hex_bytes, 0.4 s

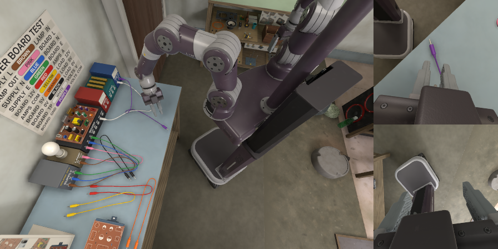R 532 646 798, 0 100 0, 97 0 24, 94. L -122 774 447, 21 88 -43, -90 1 -43, 22. Base. Camera 872, 3 90 44, 100 -4 0

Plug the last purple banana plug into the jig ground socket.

80080080080080080000087B7F99519B58394EDB98800800800
